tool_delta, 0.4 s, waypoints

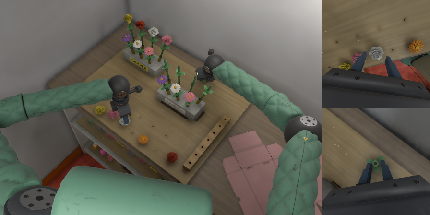R 214 1182 984, -8 91 40, 98 0 19, 27. L -163 1142 732, 0 100 0, 36 0 -93, 54. Base. Camera 2017, 0 83 56, 100 0 0

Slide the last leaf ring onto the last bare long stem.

R499500503500500500500 L500500500500500500500 B500500500
